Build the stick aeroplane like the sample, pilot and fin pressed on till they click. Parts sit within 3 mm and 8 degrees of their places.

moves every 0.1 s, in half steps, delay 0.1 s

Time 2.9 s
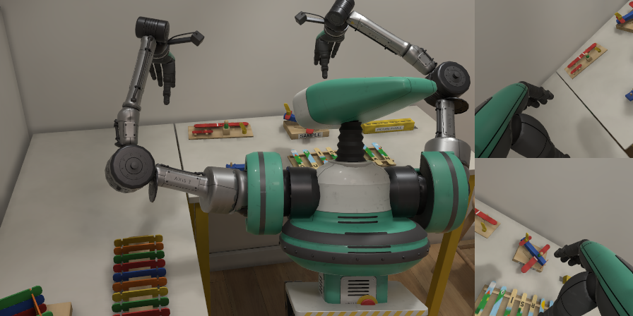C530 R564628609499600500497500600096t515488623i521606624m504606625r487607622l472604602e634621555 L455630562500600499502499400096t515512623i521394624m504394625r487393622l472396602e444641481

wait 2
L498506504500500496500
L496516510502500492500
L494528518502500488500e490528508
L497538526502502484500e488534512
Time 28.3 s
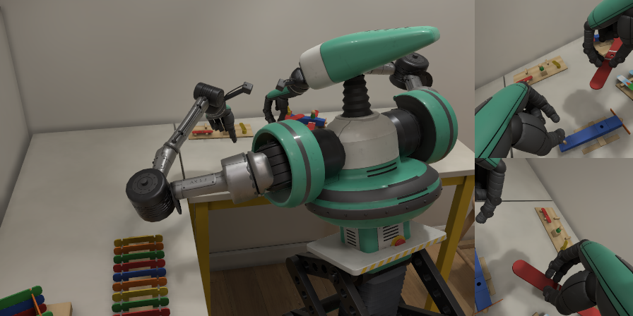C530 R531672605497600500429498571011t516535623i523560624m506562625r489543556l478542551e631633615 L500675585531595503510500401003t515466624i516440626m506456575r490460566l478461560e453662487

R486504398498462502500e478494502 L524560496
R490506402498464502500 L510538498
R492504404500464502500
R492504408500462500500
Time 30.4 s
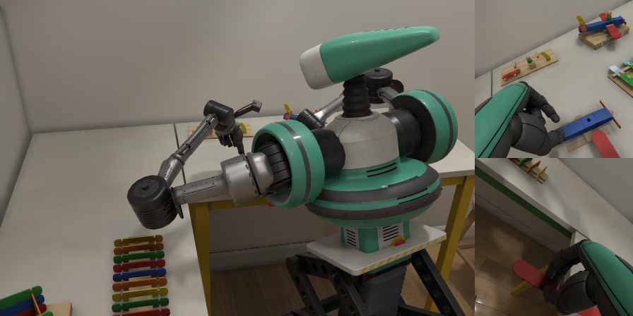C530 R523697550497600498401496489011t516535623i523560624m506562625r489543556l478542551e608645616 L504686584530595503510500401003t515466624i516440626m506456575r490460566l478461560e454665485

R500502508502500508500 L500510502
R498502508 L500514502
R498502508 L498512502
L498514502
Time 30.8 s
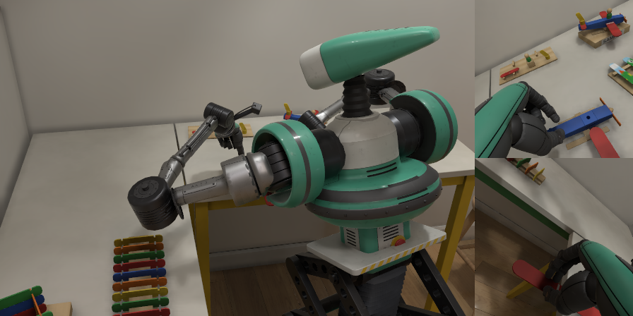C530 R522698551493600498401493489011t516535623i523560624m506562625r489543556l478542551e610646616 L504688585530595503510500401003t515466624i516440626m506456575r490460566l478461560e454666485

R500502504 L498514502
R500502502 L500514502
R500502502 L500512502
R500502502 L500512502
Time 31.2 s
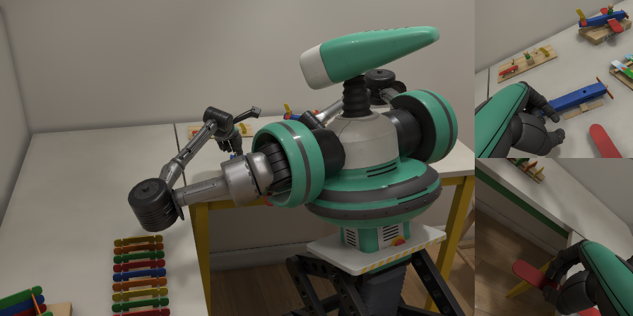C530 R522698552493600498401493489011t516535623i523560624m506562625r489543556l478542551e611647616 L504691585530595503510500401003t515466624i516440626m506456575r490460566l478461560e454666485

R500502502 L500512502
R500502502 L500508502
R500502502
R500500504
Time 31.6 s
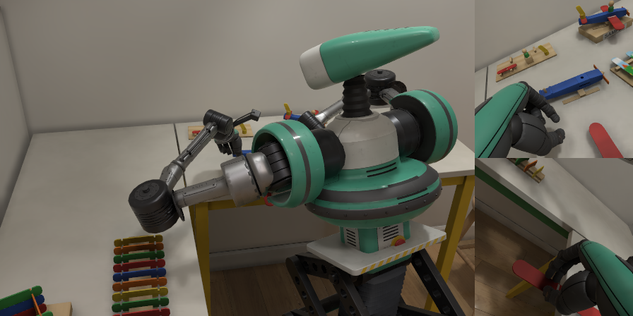C530 R522699553493600498401493489011t516535623i523560624m506562625r489543556l478542551e611647616 L504693586530595503510500401003t515466624i516440626m506456575r490460566l478461560e455667485

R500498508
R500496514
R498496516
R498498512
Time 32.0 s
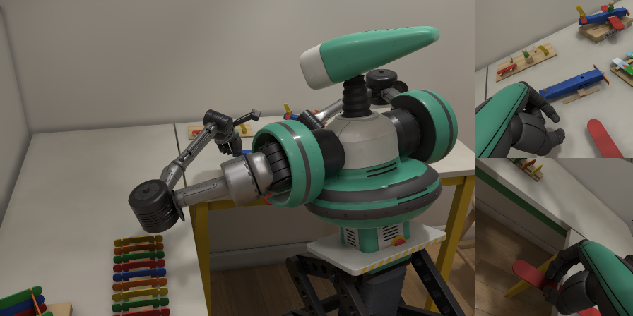C530 R522698555493600498401493489011t516535623i523560624m506562625r489543556l478542551e612647616 L504693586530595503510500401003t515466624i516440626m506456575r490460566l478461560e455667485

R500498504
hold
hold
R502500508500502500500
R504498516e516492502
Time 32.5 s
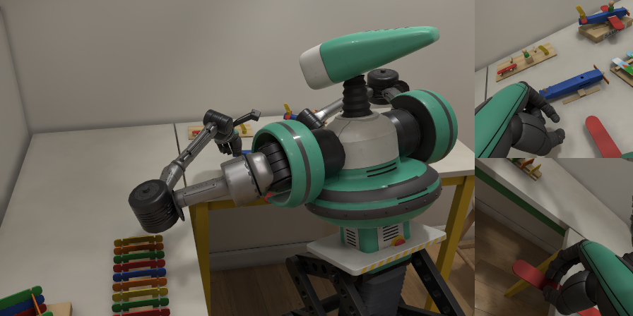C530 R522698556493600498401493489011t516535623i523560624m506562625r489543556l478542551e613646616 L504693586530595503510500401003t515466624i516440626m506456575r490460566l478461560e455667485

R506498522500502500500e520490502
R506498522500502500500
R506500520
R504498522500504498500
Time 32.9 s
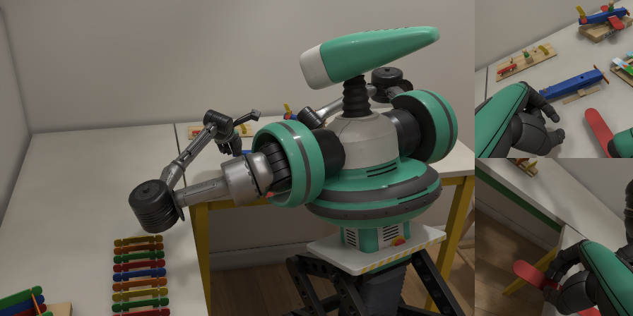C530 R523698560493600498401493490011t516535623i523560624m506562625r489543556l478542551e617645617 L504693586530595503510500401003t515466624i516440626m506456575r490460566l478461560e455667485

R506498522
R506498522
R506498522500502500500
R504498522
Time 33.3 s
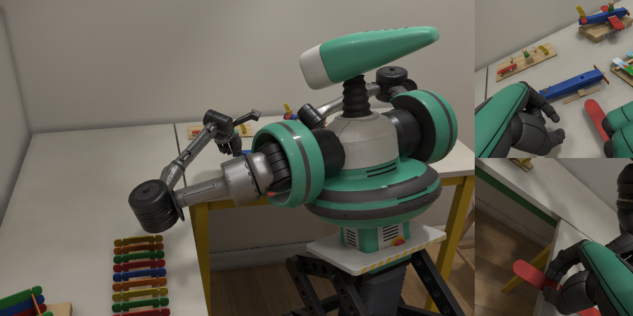C530 R524698564494600498401494492011t516535623i523560624m506562625r489543556l478542551e620645617 L504693586530595503510500401003t515466624i516440626m506456575r490460566l478461560e455667485

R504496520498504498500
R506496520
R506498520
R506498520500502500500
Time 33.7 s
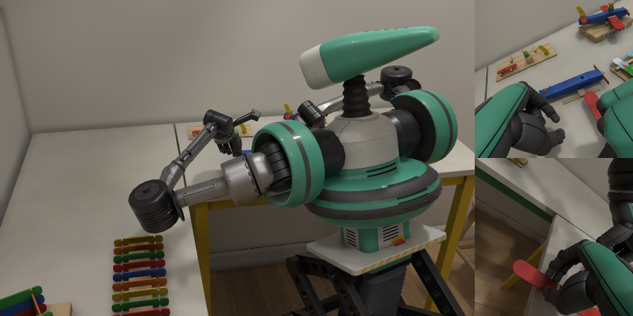C530 R525697569495600498400494494011t516535623i523560624m506562625r489543556l478542551e624644617 L504693586530595503510500401003t515466624i516440626m506456575r490460566l478461560e455667485

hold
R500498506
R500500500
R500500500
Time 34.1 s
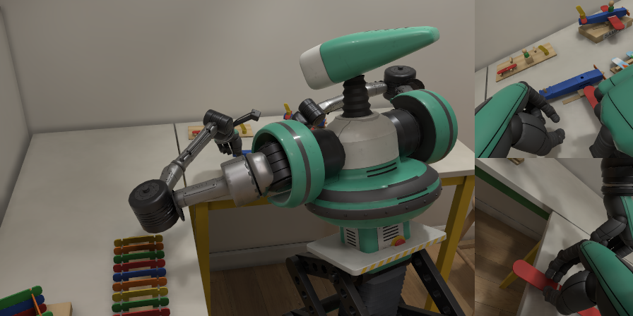C530 R525697572495600498400494495011t516535623i523560624m506562625r489543556l478542551e626644617 L504693586530595503510500401003t515466624i516440626m506456575r490460566l478461560e455667485

hold
R500500506502500498500 L502500504
R500498510 L502500510
R498500510 L504500514
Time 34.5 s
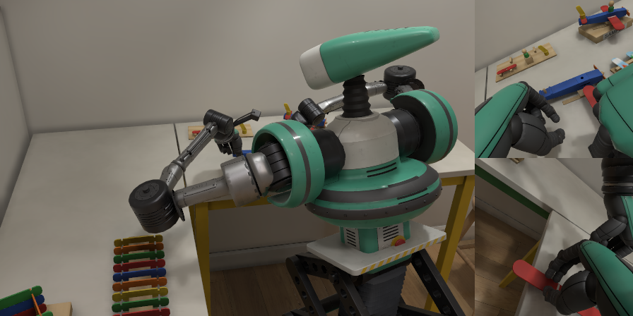C530 R525697572495600499400495495011t516535623i523560624m506562625r489543556l478542551e626644617 L504693586530595503510500401003t515466624i516440626m506456575r490460566l478461560e455667485

R500500508500500498500 L504500514
R500502504 L504500514500502500500
R500500504 L502498514
R500502502 L502500512e502498518
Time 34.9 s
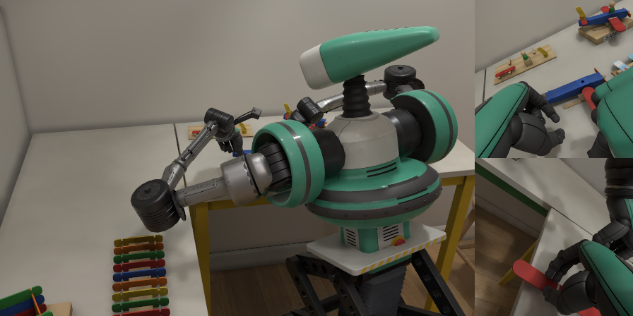C530 R525697574496600499400496495011t516535623i523560624m506562625r489543556l478542551e626643617 L505694589531595503509500400003t515466624i516440626m506456575r490460566l478461560e455670488

R500502502 L504500512500500502500
R500502502 L504498514
R500502502 L504500514
R500502504 L502500514500502500500
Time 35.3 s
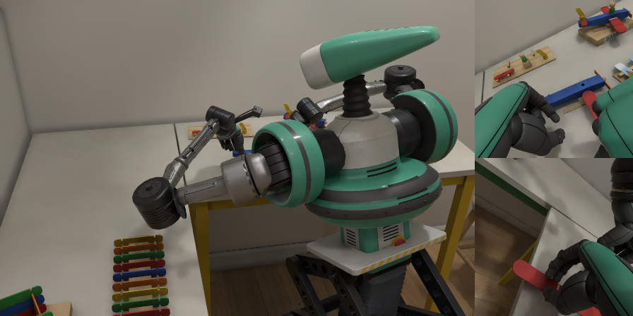C530 R525698574496600499400496495011t516535623i523560624m506562625r489543556l478542551e626644617 L505694592530595503509500400003t515466624i516440626m506456575r490460566l478461560e455670492

R500502502 L504500512
R500502502 L504498512
R500502502 L504500514
R500502504 L502500514
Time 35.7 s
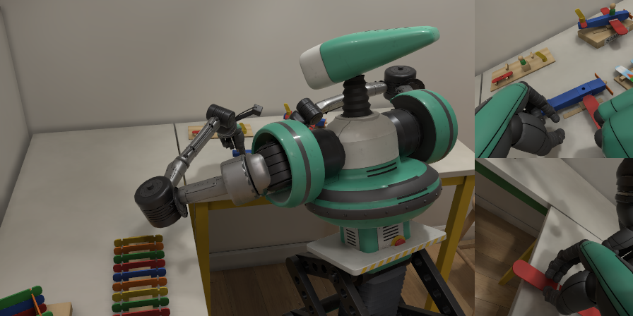C530 R525699575496600499400496495011t516535623i523560624m506562625r489543556l478542551e626644617 L506693595530595502508500400003t515466624i516440626m506456575r490460566l478461560e456672495

L502500514
R500500502 L504498514500502500500
R500498504 L504498512
R500496510 L504500512
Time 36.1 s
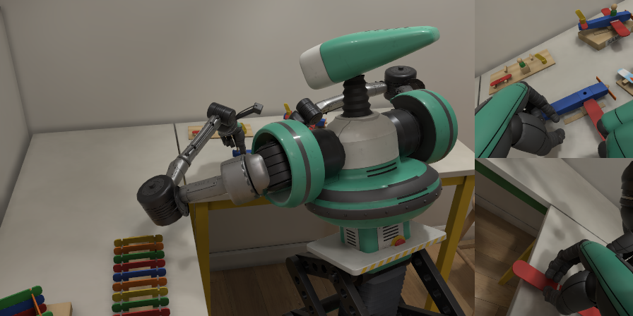C530 R525699576496600499400496495011t516535623i523560624m506562625r489543556l478542551e627644617 L506694598530595502507499400003t515466624i516440626m506456575r490460566l478461560e457673499

R500494514 L504500514
R500494510 L504500514
L504500512
L502500512500502500500
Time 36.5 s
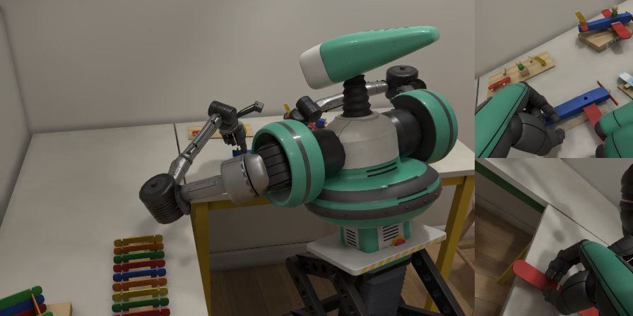C530 R525698578496600499400496495011t516535623i523560624m506562625r489543556l478542551e628644617 L507694601530595502507499400003t515466624i516440626m506456575r490460566l478461560e457674502

R500500500 L502498514
L504498514
L504500514
L502500514
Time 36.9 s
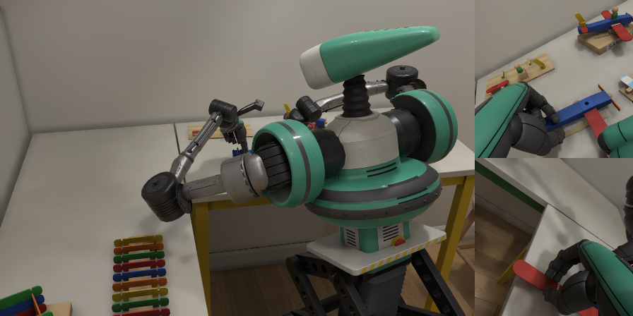C530 R525698578496600499400496495011t516535623i523560624m506562625r489543556l478542551e628644617 L508694604530595501506499400003t515466624i516440626m506456575r490460566l478461560e458674505

L502500512
L504500512502502500500
L504500514
L504498514
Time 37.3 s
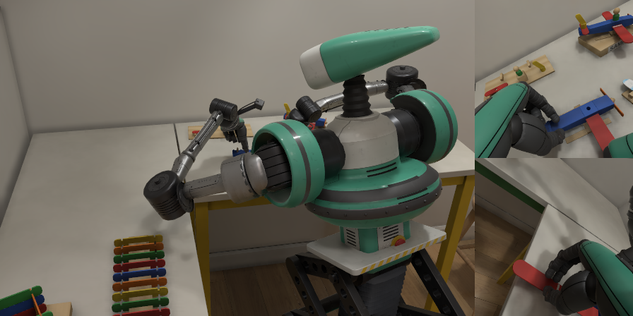C530 R525698578496600499400496495011t516535623i523560624m506562625r489543556l478542551e628644617 L508694606530595501506500400003t515466624i516440626m506456575r490460566l478461560e459675507

L504498512
hold
L500500502
hold
